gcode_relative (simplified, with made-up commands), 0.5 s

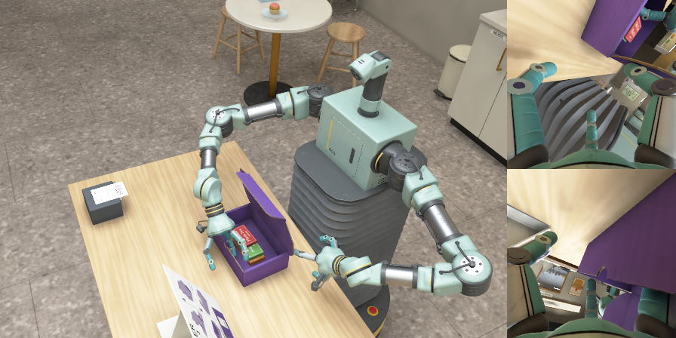R 552 51 854, 2 69 -73, -100 5 1, 110, tips 0 -63 147, 55 31 147, -55 32 147. L 343 194 901, 0 -81 -59, 85 -31 43, 109, tips 0 61 147, 55 -32 146, -55 -31 147. Base. Camera 1046 906 2127, -41 -62 -67, -85 52 4

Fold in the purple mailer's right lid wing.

T1 G91 G1 X-0.2 Y0.3 Z0.1 A0.0 B0.0 C0.0 S129.8
T2 G91 G1 X19.1 Y-23.0 Z1.3 A0.0 B0.0 C0.0 S112.8
T2 M100 (thumb) 0.0 2.1 -0.1
